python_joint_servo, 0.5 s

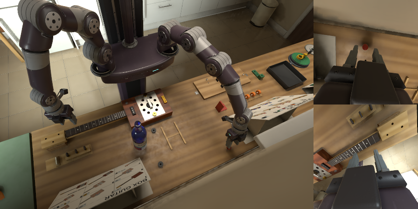R joints 52 7 36 110 0 26 -32, 250 -431 195, 0 0 -100, -35 -94 0, 48. L joints 16 70 17 43 13 32 -28, 653 330 61, 33 -2 -94, -4 -100 1, 46. Torso joints 733. Base. Camera 712 -208 948, -44 24 -86, 41 91 5
right.servo_j([0.910, 0.129, 0.625, 1.925, 0.005, 0.459, -0.561])
right.gripper.move(0.048)
left.servo_j([0.277, 1.230, 0.293, 0.757, 0.219, 0.551, -0.487])
left.gripper.move(0.046)
torso.move(0.733)
base.move(0.000, 0.000, 0.000)

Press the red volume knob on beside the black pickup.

right.servo_j([0.911, 0.129, 0.626, 1.926, 0.005, 0.459, -0.562])
left.servo_j([0.272, 1.374, 0.252, 0.659, 0.210, 0.536, -0.479])
